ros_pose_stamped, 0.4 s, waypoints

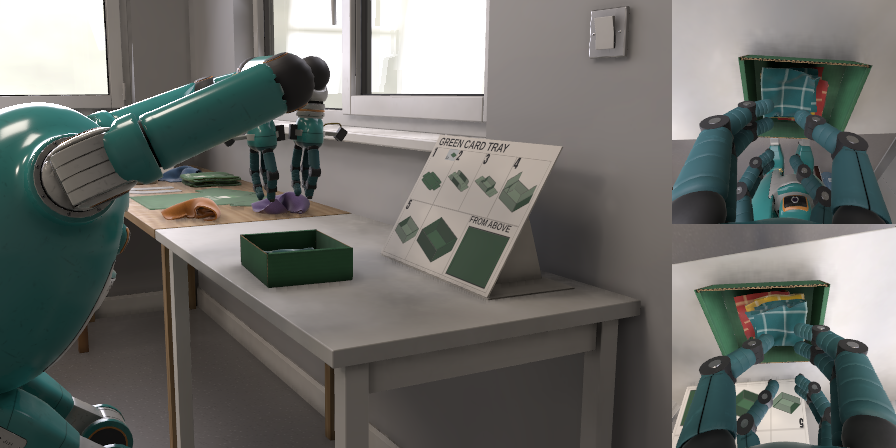R 462 55 163, 9 1 -100, 1 100 1, 22, tips 0 -20 145, 12 19 146, -12 19 147. L 544 54 165, -7 0 -100, -2 -100 0, 23, tips 0 21 146, 12 -19 146, -12 -19 146. Base. Camera 8 -1454 365, 37 92 -17, 93 -37 -1
right_pose: {position: {x: 0.4621, y: 0.0546, z: 0.1625}, orientation: {x: 0.007, y: 0.999, z: 0.005, w: 0.045}}
right_gripper: {position: 0.0218}
right_thumb: {thumb_x: 0.0000, thumb_y: -0.0200, thumb_z: 0.1451}
right_index: {index_x: 0.0115, index_y: 0.0189, index_z: 0.1464}
right_middle: {middle_x: -0.0115, middle_y: 0.0189, middle_z: 0.1468}
left_pose: {position: {x: 0.5439, y: 0.0539, z: 0.1646}, orientation: {x: 0.999, y: -0.012, z: -0.034, w: 0.001}}
left_gripper: {position: 0.0226}
left_thumb: {thumb_x: 0.0000, thumb_y: 0.0206, thumb_z: 0.1458}
left_index: {index_x: 0.0115, index_y: -0.0189, index_z: 0.1463}
left_middle: {middle_x: -0.0115, middle_y: -0.0191, middle_z: 0.1463}
base: {forward: 0.0000, left: 0.0000, turn_left: 0.000}

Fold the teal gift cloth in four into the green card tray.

right_pose: {position: {x: 0.4605, y: 0.0449, z: 0.1651}, orientation: {x: 0.007, y: 0.999, z: 0.003, w: 0.039}}
right_gripper: {position: 0.0405}
right_thumb: {thumb_x: 0.0000, thumb_y: -0.0330, thumb_z: 0.1451}
right_index: {index_x: 0.0115, index_y: 0.0319, index_z: 0.1464}
right_middle: {middle_x: -0.0115, middle_y: 0.0319, middle_z: 0.1468}
left_pose: {position: {x: 0.5432, y: 0.0631, z: 0.1673}, orientation: {x: 0.999, y: -0.008, z: -0.032, w: -0.002}}
left_gripper: {position: 0.0401}
left_thumb: {thumb_x: 0.0000, thumb_y: 0.0326, thumb_z: 0.1448}
left_index: {index_x: 0.0115, index_y: -0.0319, index_z: 0.1462}
left_middle: {middle_x: -0.0115, middle_y: -0.0321, middle_z: 0.1463}
base: {forward: 0.0000, left: 0.0002, turn_left: 0.000}
